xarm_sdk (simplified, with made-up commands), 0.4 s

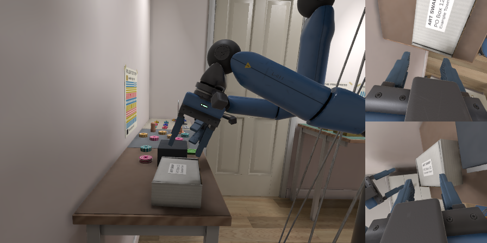R 481 -98 917, 48 76 -45, 4 -53 -85, 50. L 502 105 937, 34 1 -94, -94 -4 -34, 60. Base. Camera 485 569 1077, 6 -98 -17, -100 -6 4
right.set_servo_cartesian([480.7, -98.0, 917.1, -117.9, -16.5, -23.7])
right.set_gripper_position(452)
left.set_servo_cartesian([501.7, 105.3, 937.2, -159.9, -0.5, -87.8])
left.set_gripper_position(545)
base.move(0.0, 0.0, 0.0)

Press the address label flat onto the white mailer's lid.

right.set_servo_cartesian([480.9, -98.4, 916.8, -117.9, -16.4, -23.7])
left.set_servo_cartesian([500.0, 114.6, 941.8, -160.0, -0.1, -87.7])
base.move(-0.1, -0.2, 0.0)
